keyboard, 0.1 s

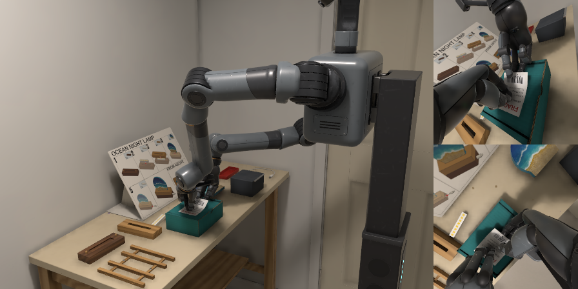R -80 665 1504, -39 60 -70, 21 80 57, 13, tips 17 33 123, 25 63 124, 6 62 124, -13 42 60. L -110 681 1451, 3 99 16, 27 15 -95, 0, tips 16 -44 122, 24 -51 125, 6 -48 123, -14 -42 57. Base. Camera 762, -1 29 96, 100 2 0

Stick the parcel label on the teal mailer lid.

R> d1 z3 ring 0 0 2
